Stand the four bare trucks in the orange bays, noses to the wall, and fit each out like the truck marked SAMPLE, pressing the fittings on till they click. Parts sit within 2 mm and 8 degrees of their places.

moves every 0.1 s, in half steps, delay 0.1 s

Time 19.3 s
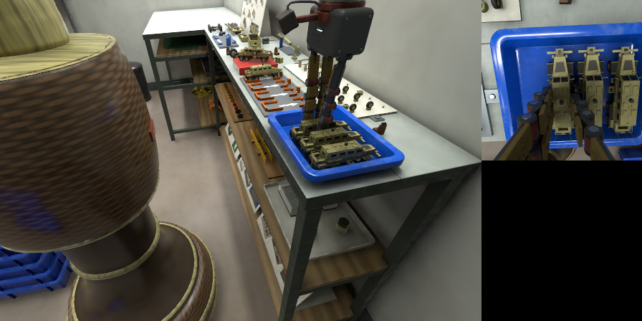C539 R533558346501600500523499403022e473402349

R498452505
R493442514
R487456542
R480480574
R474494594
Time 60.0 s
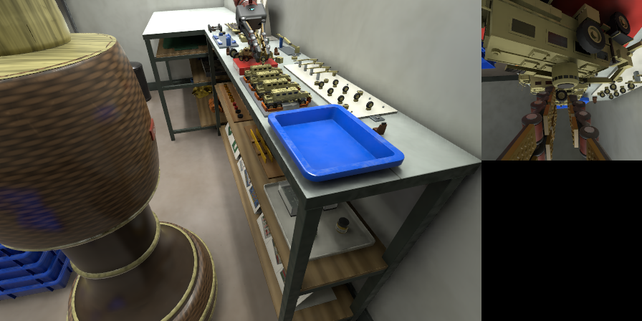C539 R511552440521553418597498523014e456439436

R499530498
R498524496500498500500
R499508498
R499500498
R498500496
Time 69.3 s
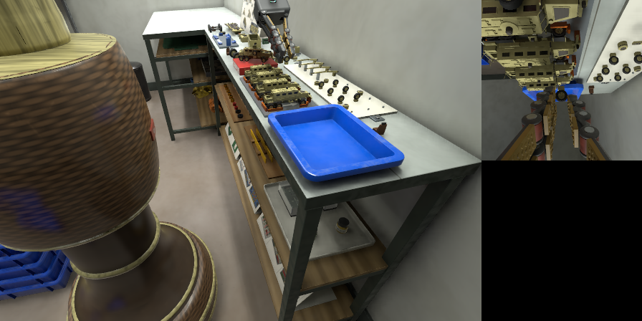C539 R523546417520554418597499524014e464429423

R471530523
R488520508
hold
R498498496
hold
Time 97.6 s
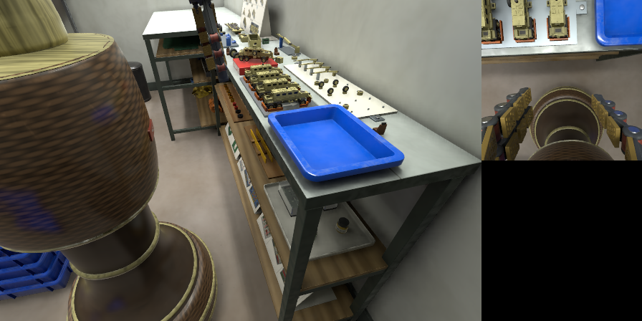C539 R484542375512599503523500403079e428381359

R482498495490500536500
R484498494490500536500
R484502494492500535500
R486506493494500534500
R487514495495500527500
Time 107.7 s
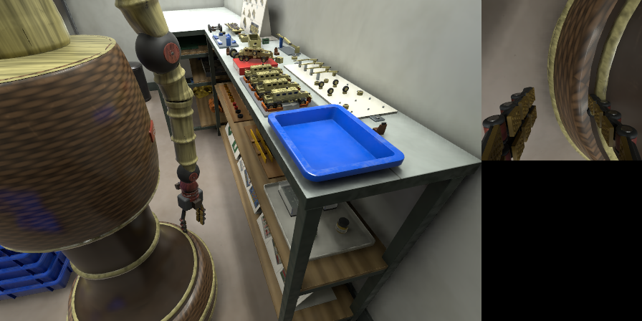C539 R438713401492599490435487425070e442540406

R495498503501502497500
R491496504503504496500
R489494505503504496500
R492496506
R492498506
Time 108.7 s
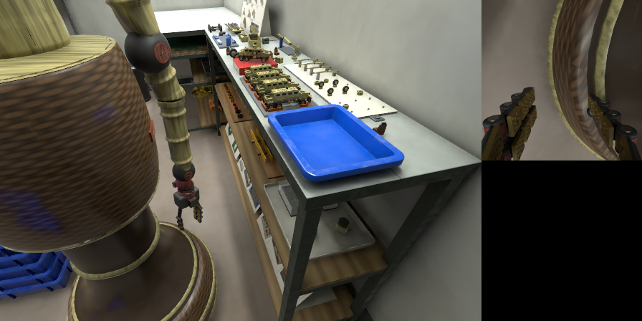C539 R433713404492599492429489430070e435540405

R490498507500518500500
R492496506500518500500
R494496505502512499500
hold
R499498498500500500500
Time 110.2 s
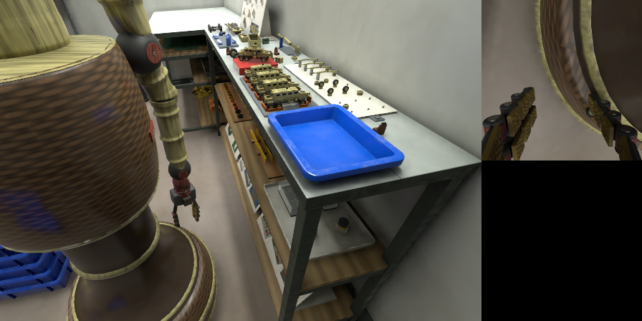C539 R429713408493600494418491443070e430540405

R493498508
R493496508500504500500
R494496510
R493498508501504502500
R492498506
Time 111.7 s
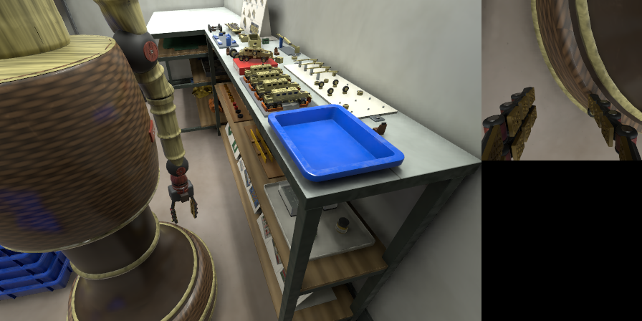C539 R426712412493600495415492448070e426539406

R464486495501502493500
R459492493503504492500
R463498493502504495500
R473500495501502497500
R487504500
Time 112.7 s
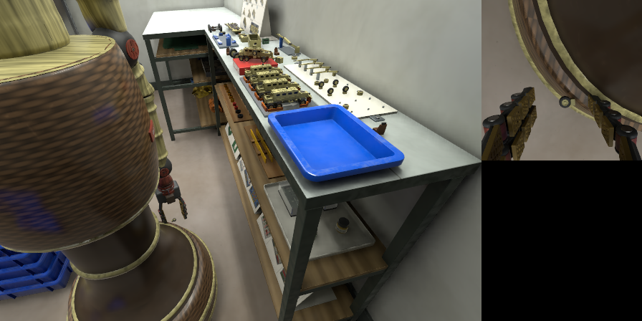C539 R415712411499600496414497450070e414539406

hold
hold
R499496498502500499460
R499496498502500499460
R500498500500500500460
hold
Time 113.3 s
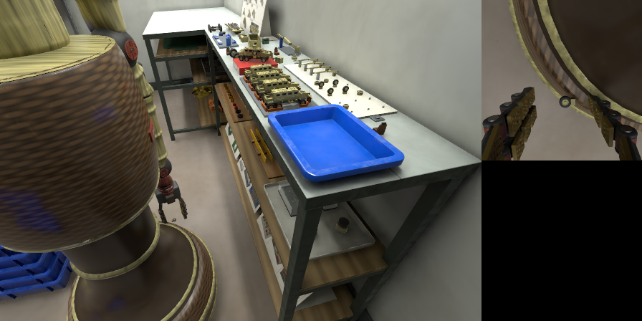C539 R416712411499600497414498450070e414539405

R499498498500500500460
R499496498500500500460
R499496498500500500461
hold
hold
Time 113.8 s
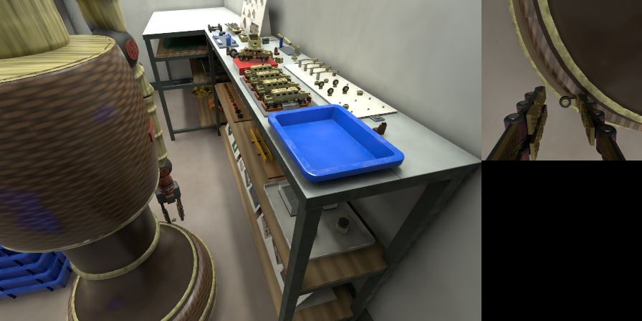C539 R415712411499600496414497450032e414539406

hold
hold
hold
hold
hold
R500492500
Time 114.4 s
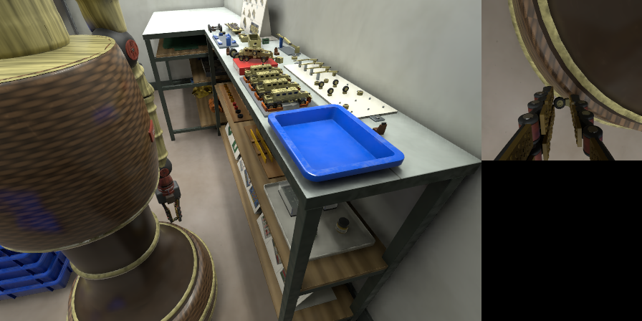C539 R415712411499600496414497450020e414539406

R500486500
R500480500
R499476498
R499484498
hold
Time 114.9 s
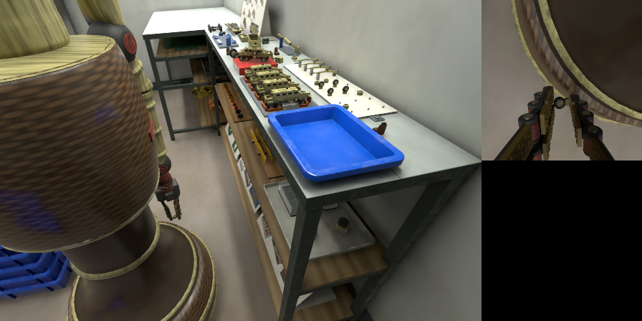C539 R416708411499600497413497450020e414535405

hold
hold
hold
R500496500
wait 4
R504478503498500501500e505484515
R509456509496498502500
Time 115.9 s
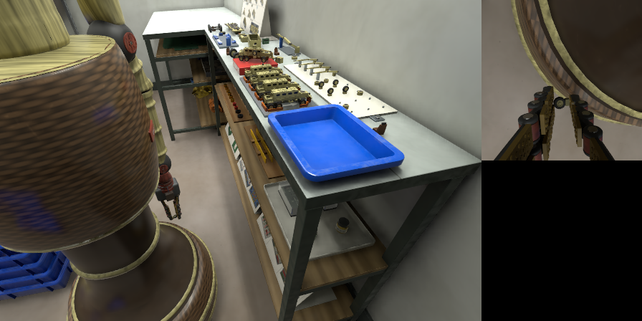C539 R416708411499600496414497450020e415533406

R516432519492496502500
R516414519486496504500
R519398526487496506500
R520396524486494507500
R518396520487492506500
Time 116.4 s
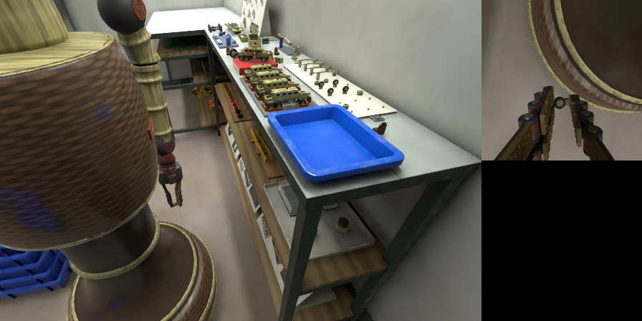C539 R420687417495599489416490447020e425511427

R518394518491488504500
R518392516495486503500
R518392514497484504500
R517392512499482503500
R516392510502482504500
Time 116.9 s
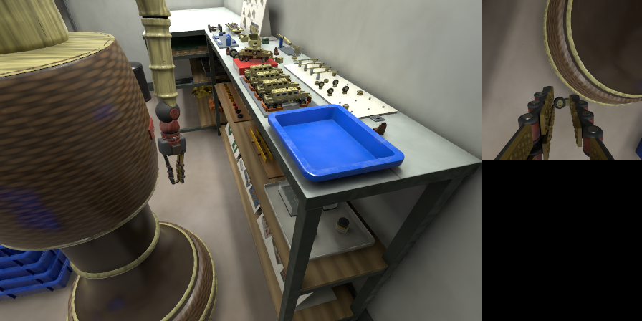C539 R426659423494598483423485438020e433484441

R516394510502482504500e485396423
R517394508502482504500e456404357
R523378507501478502500
R532356511503474501500
R533348513501474502500
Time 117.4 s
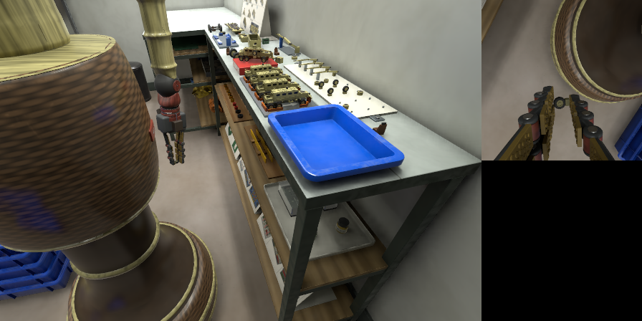C539 R429639426493599485432484429020e431466428

R530354512502474504500
R524374513502478504500e490400447
R519392513499480503500
R518394516501482502500
R518394514502482504500
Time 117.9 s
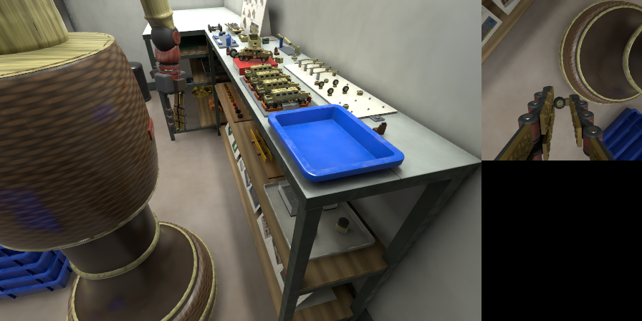C539 R437602430495599487450486414020e427431409

R519394513502482504500
R521394512500480504500
R519392513502480504500
R521392512502482504500
R527396509502482504500
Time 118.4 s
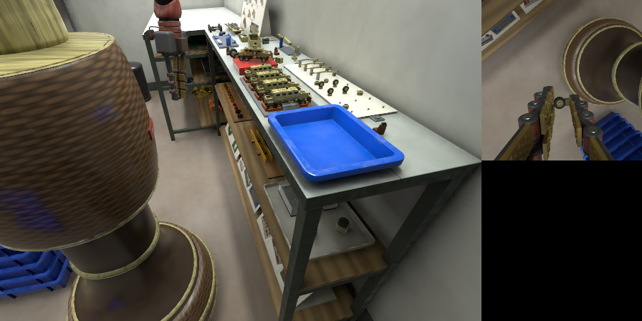C539 R443573434495599488466487407020e424411396

R536400505502480504500
R550406494502480504500
R566416484503480501500e503468454
R578436474503482501500
R587454465502484499500
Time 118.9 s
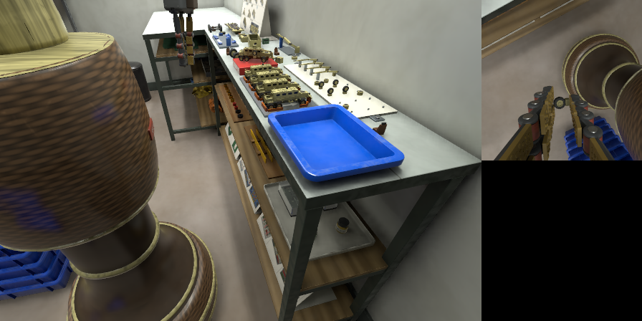C539 R455551433494599490482489402020e423400385

R593474458502486499500
R593488454502488499500
R595494453503490496500
R597496452503490496500
R594498451503490496500
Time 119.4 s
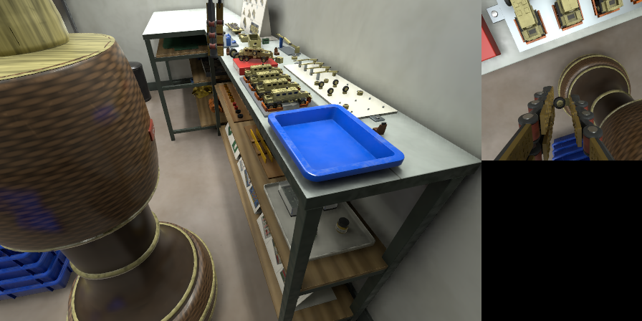C539 R483544421496600492495492400020e433399378

R594498451503490496500
R594498451503490496500
R596498450503490496500
R596498450503490496500
R596498450503490496500
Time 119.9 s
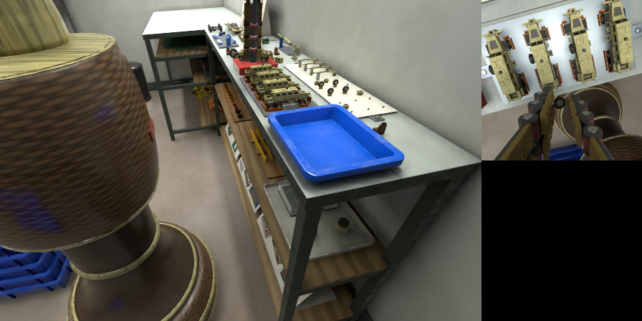C539 R509545408498600495504495400020e446403375

R596498450503490496500
R596498450503490496500
R596498450503490496500
R594498451503490496500
R594498451503490496500
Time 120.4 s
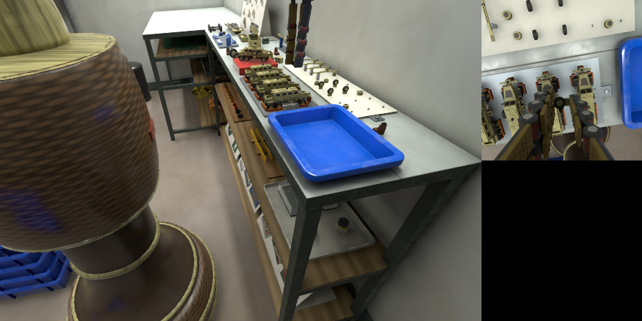C539 R535545394499600497513497401020e461408370

R594498451503490496500
R588502456504492498500
R581506461504494498500
R574518465503494496500
R570530471503494496500
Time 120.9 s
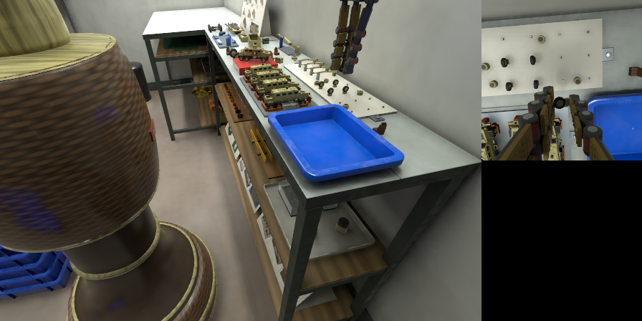C539 R559546383500600500521500402020e476418366

R557544480
R546550489
R532546494
R522534496
R510518498
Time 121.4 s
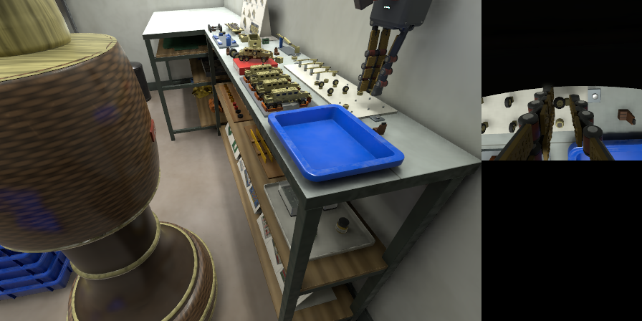C539 R573558379500600500523500403020e487430365

R502504499
hold
hold
hold
hold
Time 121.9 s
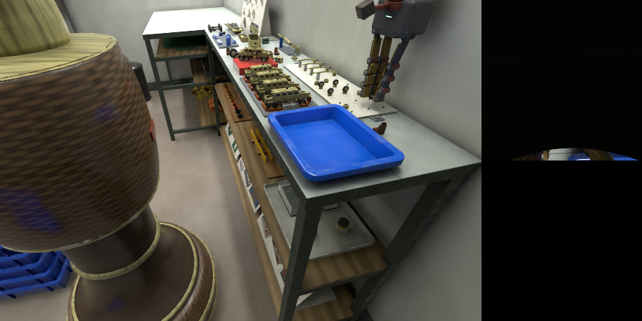C539 R574560379501600501523500403020e487431365

R497498499500496500500
R496498497500494500500
R495500498500492500500
R496500500500490500500
R496500502500490500500
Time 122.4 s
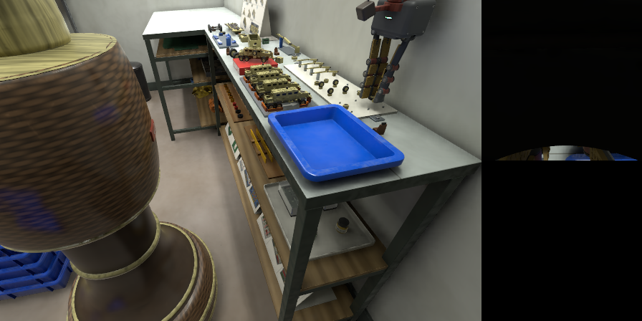C539 R574561379501600500528500404020e487431365

R496500502500490500500
R496502500499490498500
R496502500499492498500
R497506499500494500500
R499510498500498500510
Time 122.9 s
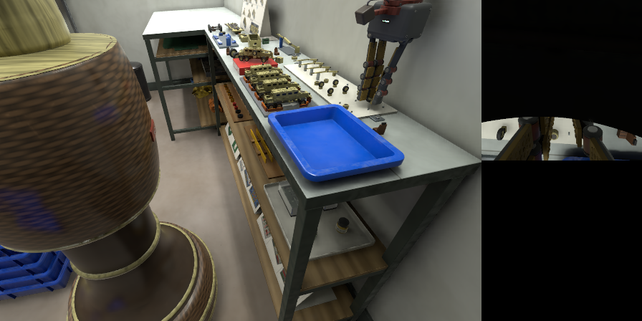C539 R573562379501600500535499407020e487431366

R499508498500500500506
hold
hold
hold
hold
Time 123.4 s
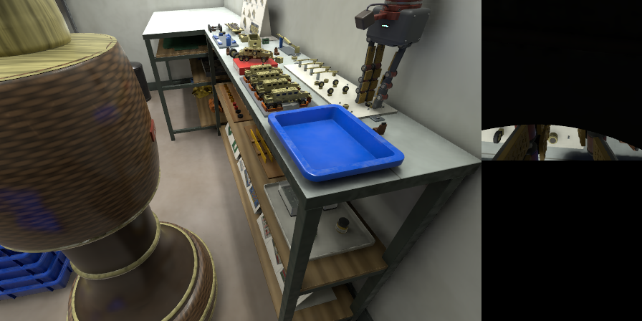C539 R573564379501600500536499407026e488433366

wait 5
R496496497
hold
hold
hold
R497484499
R496470497
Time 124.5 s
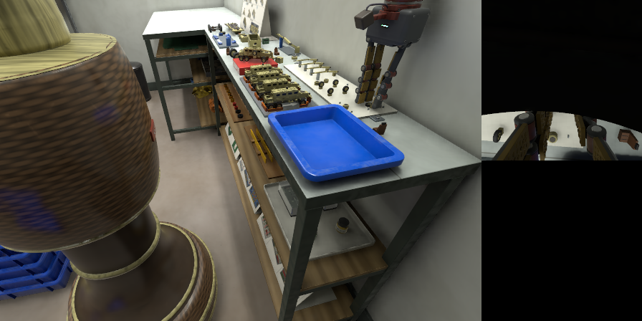C539 R573564379501600500536499407026e487433366

R496452497
R495444498500498500495
R493452503493490499500
R489470510485480501500
R487484515480474500500
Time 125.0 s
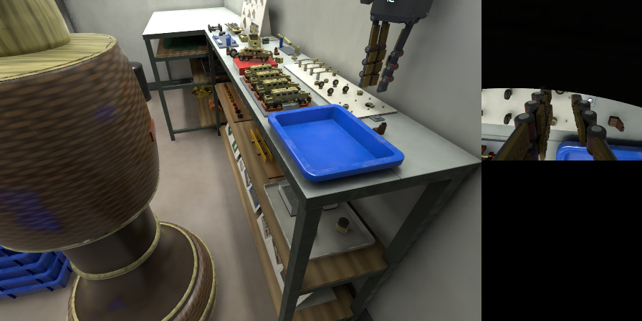C539 R572552379502600496541496409025e483425367

R485490516479472499500
R483492515478470500500
R482492513478470500500
R485492514477470502500
R485494514478470504500
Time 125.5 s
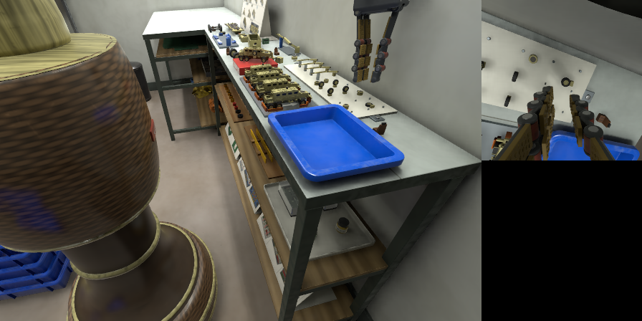C539 R568551384506598479562480424021e480424374

R485496514476470505500
R485496514476472505500
R485496514477472507500
R485498514477472507500
R484500512476472509500
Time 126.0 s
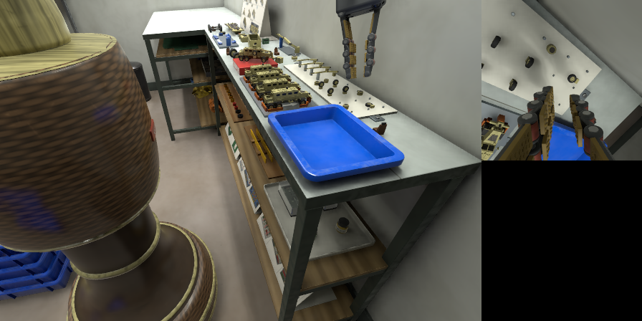C539 R564550389510590458583469453021e478426385

R484500512477474511500
R485500514477474511500
R484500512475474512500
R484500512475476512500
R484502512475476512500
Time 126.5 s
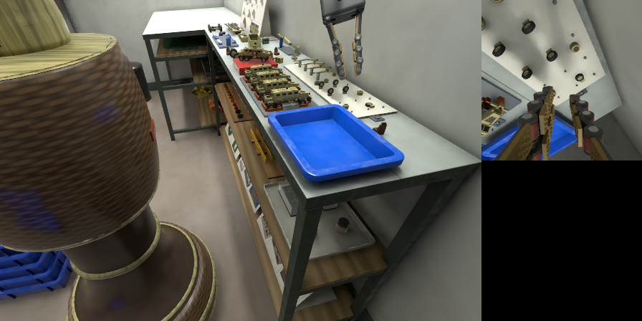C539 R560551393514579441594471483021e477431395

R484502512474476515500
R484504512475478516500
R486504513475480516500
R485506511473480517500
R484506512473480517500
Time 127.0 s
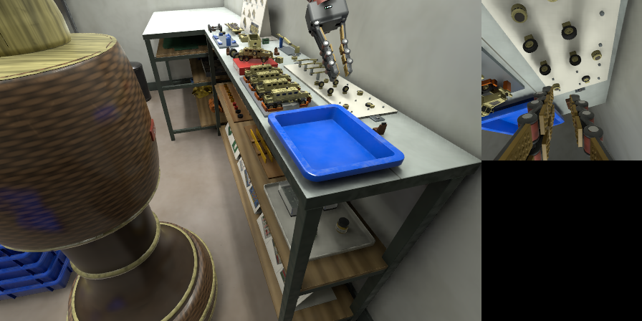C539 R556553397517565426598484509021e478440404

R483506510475482516500
R488510508482486513500
R493514503488492508500
R496510500495496504500
hold
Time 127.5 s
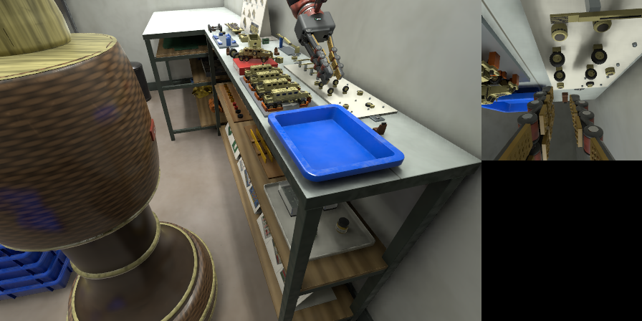C539 R553557400520553418597499523021e478447410

R498496496500500500500
hold
R499498498
R499510498
R496522497
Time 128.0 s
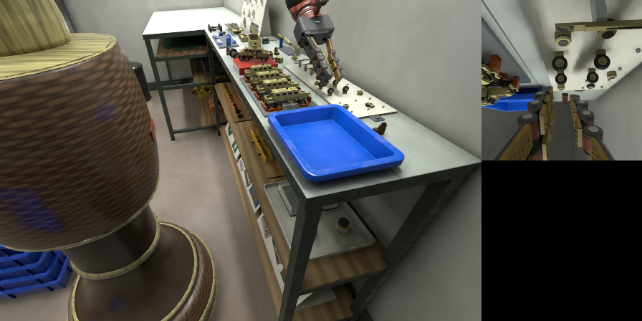C539 R553557400520553418597499523021e478448410

R496526497
R499518498
R499508498
hold
hold
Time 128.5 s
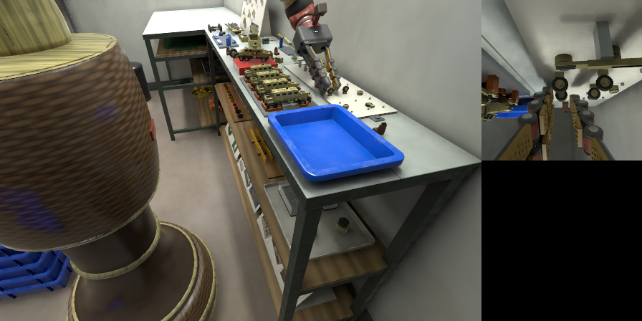C539 R553563400520553418597499523021e479452411

R496496497500500500486
Re494520496
R499496498
hold
hold
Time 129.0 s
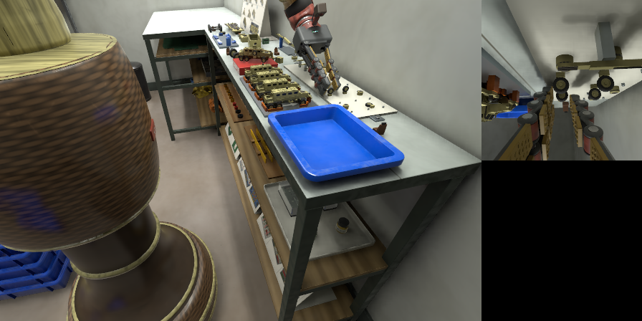C539 R553563400520553418597499523020e478452411

hold
hold
hold
hold
hold
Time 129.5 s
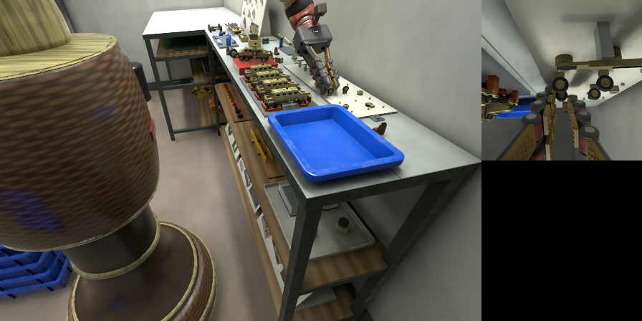C539 R553563400520553418597499523015e479452411

hold
hold
R496482497
R494466496
R476448491e484468494
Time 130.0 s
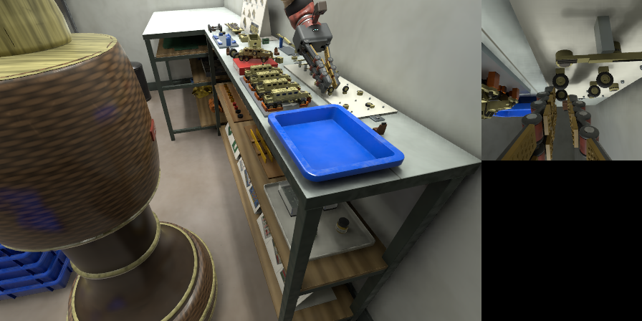C539 R553561400520553418597499524014e478451410

R454442487e469458490
R433454481
R418474477
R408490475498502501500
R407498478
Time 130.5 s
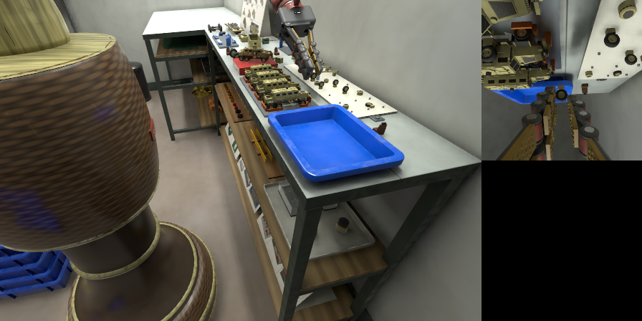C539 R537551395521553418597499524014e469437407

R426504480
R451506486
R476506491500502500500
hold
hold
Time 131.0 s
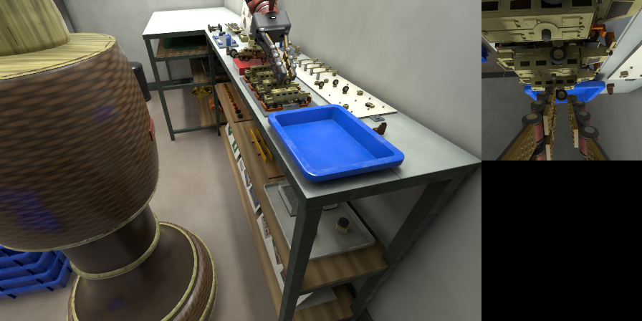C539 R523552392520553418597499523014e462432406

hold
R496512497
R497528499
R499524498
R499510498
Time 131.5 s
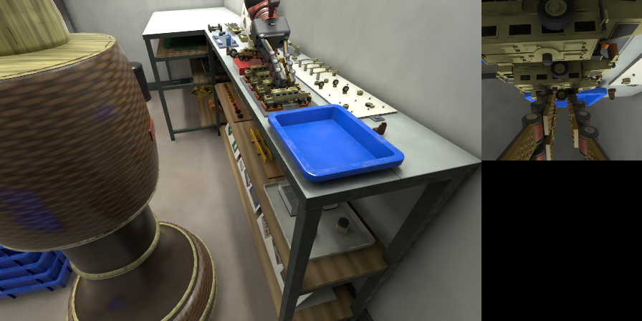C539 R523557392520553417597499523014e463435408

hold
R496500497
hold
hold
hold
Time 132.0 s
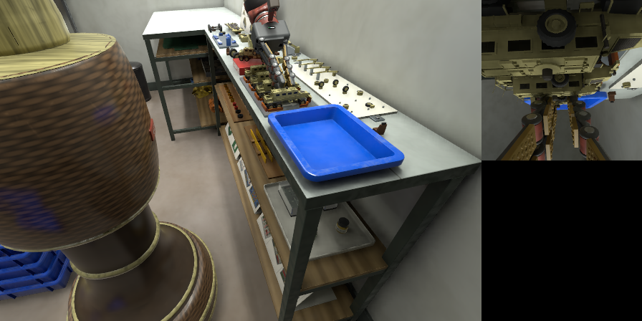C539 R523558392520553418597499523014e463436408

hold
hold
R499496498500500500510
R497496499500500500506
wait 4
R498496496
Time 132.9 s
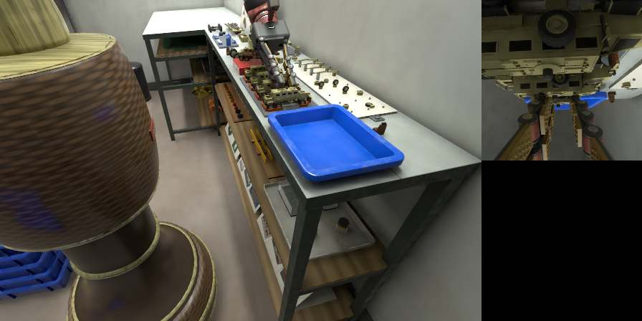C539 R523558392520553418597499523020e463436408

R497490495
R497484493500500500489
R492486493
R490494494
R494496496
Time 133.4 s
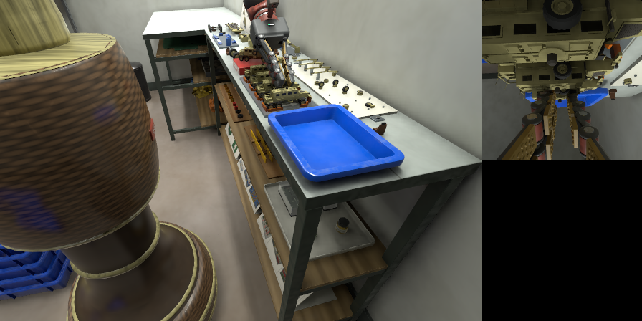C539 R521556391520553418597499523009e462434407

hold
R499496498500500500490
hold
hold
hold
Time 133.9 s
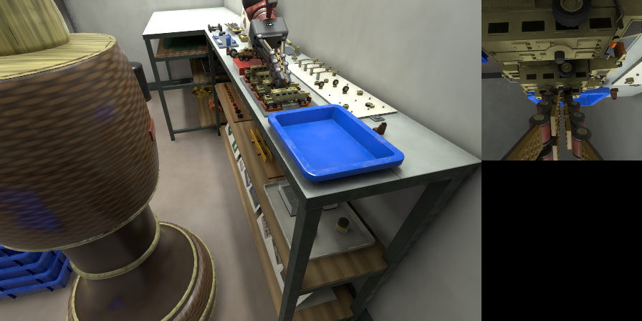C539 R521556391520553417597499523000e462434407

R497498499
R496504497
R498510496
R497516495
R497522495
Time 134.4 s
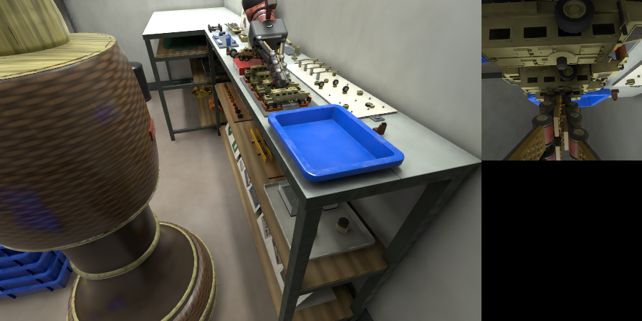C539 R521557391520552417597499523000e462435407

R497522495
hold
hold
R497496495503500501500
R498474496504502500500
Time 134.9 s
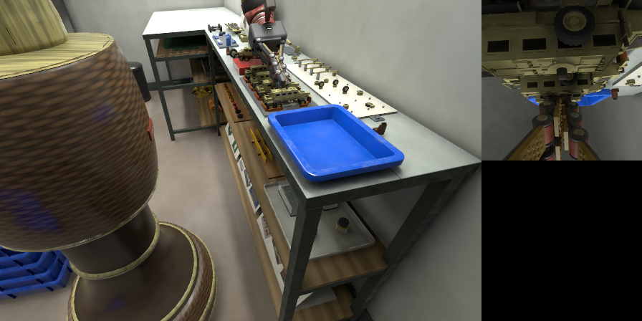C539 R521557391521551416597498523000e463436408

R502466499508508494500
R504468503515514489521
R505480502520518486500
R509488505524522484500
R511492504523524483500
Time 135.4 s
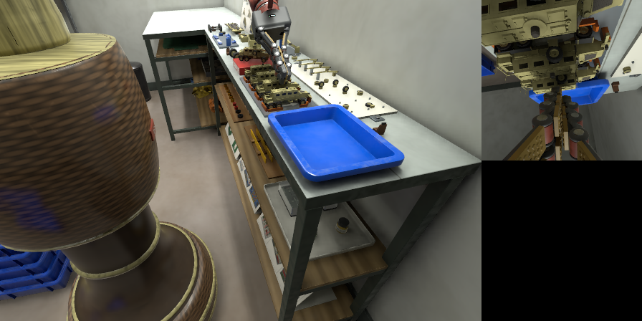C539 R522552392516560421599488511000e461428403

R512492506525522482500
R508492503525522482500
R508490503525522484500
R508492503525522484500
R511492504525522482500
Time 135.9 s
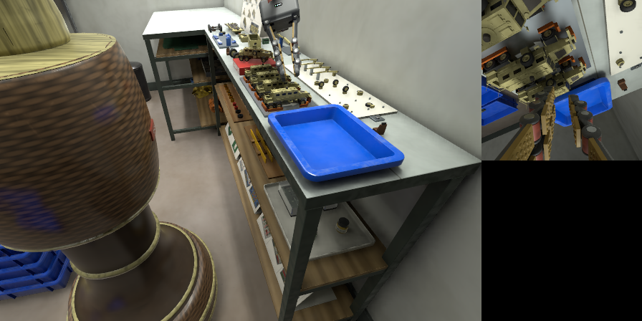C539 R526550394512574434595472485021e460421395

R511492504523522483500
R511492504524524484500
R508492503524524484500
R508492503524524486500
R508494503523528489500
